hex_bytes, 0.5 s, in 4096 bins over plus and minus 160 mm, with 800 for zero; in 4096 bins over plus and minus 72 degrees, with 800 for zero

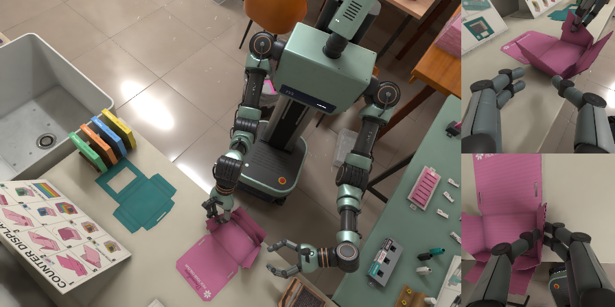R 76 993 245, -7 90 -44, -69 27 67, 0, tips 0 -4 145, 12 10 146, -12 9 146. L 259 983 120, -91 42 2, 10 16 98, 40, tips 0 29 145, 12 -28 147, -12 -28 147. Base. Camera 1039, 11 89 45, 99 -12 0

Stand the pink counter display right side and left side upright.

6BE85976784C7C273EFFF800800800800800800800800800800800800800800800AFA800800800800800800800800800800800800
